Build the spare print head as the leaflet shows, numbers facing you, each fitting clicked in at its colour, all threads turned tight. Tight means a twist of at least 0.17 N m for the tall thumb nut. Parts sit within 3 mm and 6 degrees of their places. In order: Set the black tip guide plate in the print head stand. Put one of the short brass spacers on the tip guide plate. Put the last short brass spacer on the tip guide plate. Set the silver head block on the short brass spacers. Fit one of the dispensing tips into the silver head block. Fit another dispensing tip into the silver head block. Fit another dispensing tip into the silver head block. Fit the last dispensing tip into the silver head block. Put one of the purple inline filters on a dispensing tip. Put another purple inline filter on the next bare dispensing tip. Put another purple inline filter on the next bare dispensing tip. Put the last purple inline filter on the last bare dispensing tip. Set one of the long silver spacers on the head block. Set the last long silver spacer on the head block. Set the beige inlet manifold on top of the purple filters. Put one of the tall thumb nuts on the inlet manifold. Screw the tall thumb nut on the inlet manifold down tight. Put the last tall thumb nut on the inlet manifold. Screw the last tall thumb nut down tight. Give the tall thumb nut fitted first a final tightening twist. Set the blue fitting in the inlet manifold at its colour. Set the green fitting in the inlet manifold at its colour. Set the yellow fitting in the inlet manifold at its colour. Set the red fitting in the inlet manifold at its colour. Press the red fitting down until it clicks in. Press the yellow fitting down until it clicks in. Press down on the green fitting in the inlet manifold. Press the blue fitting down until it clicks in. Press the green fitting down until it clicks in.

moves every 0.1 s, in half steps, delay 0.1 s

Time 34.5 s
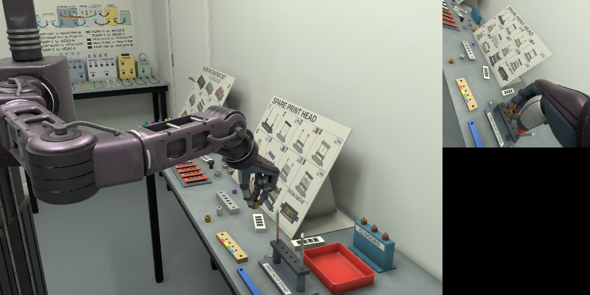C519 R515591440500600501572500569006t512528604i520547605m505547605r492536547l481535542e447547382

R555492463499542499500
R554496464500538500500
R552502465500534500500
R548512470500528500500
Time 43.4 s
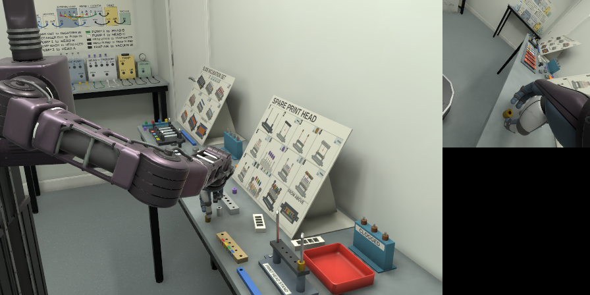C519 R486631504501600500484500599028t513519604i520560605m505560605r492534556l482533550e470571421

hold
hold
hold
Rt500505500i500495500m500495500
hold
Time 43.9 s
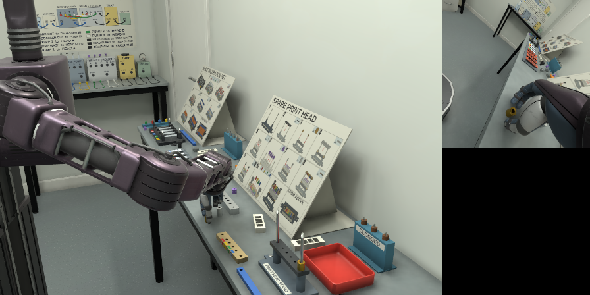C519 R486633504500600500484500599027t513519604i520559605m505559605r492534556l482533550e470571422

Ri500495500m500495500
Rt500504500i500495500m500495500
Rt500504500i500495500m500495500
Rt500504500i500495500m500495500
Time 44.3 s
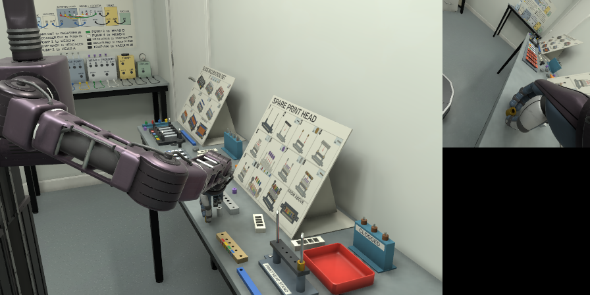C519 R486633504501600500484500599015t513525604i520553605m505553605r492534556l482533550e470571422

Rt500504500i500495500m500495500
Rt500504500i500495500m500495500
Rt500499500i499499500m500495500
Rt500505499i499498499m500499499
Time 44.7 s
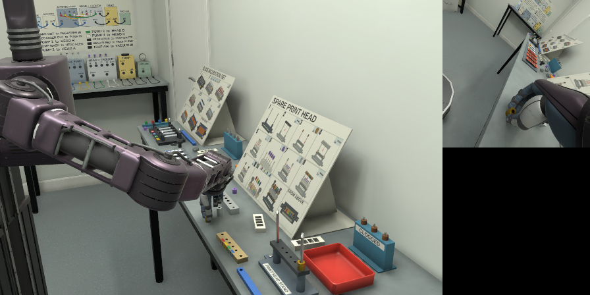C519 R486632504501600500484500599008t513527605i521548606m505548606r492534556l482533550e470571422

Rt501510497i499496498m500498498r500500498l500500499
Rl501500498
R499490501t501510497i499495499m500496498r500500497
R500474503l501500498
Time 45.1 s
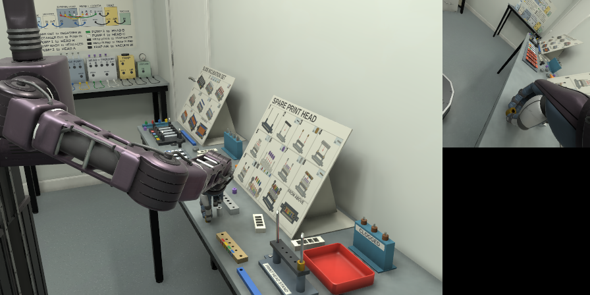C519 R486632504500600500484500599007t513529604i520548605m505548605r492534554l482533549e470571422

R510456499500504500500i499494498r500500498l500500498
R526444490500512500500m500495498r500500498l500500498
R546438477500526500500t501510497r500500498l500500498
R563436462500542500500r500500498
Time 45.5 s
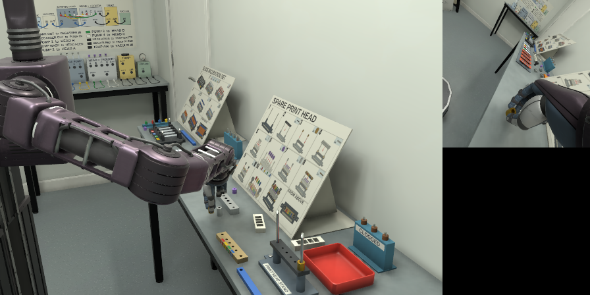C519 R490624502500600500489500599006t513529604i521548605m505548605r492533551l482533546e470567420

R572434451500556500500i498495498r500500498l500500498
R572438442500564500500r500500498e492452456
R569440437500568500500t501511497l500501498
R564444431500570500500i499494498r499501499
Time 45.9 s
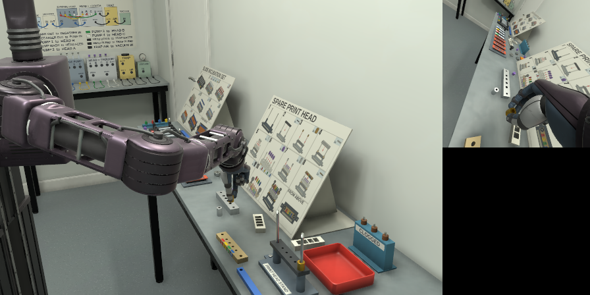C519 R504612492500600500526500597007t513529604i520548605m505548605r492533549l482533544e470560412

R558446428500572500500
R557448423500572500500l500501499
R553448419499572499500
R548452416499568499500t501511496m500494497r500501499
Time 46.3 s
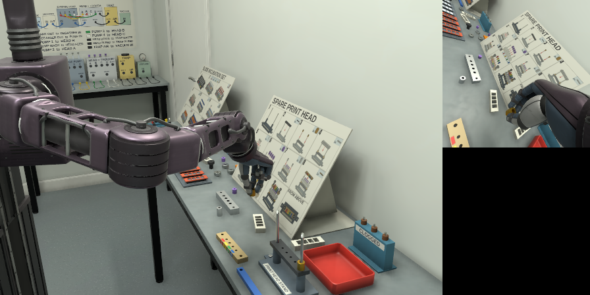C519 R516601477500600500568500574006t513529605i521548605m505548605r491534548l482535543e466553404

R542456415500562500500t501512496i498493498
R533464418500552500500r500501499
R524476426500538500500r500501499e479480471
R516488437499526499500
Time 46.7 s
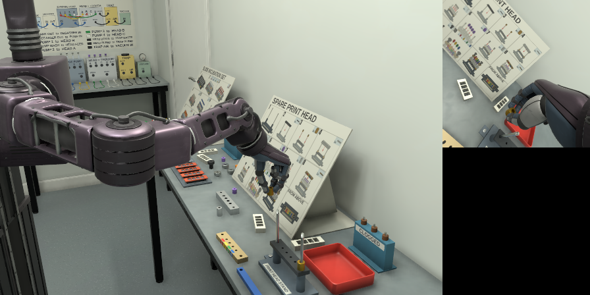C519 R524594461500600500591500542006t513529605i521548606m506548605r491535547l482535542e462549398

R508504452499516499500
R503516473
R499518487
hold
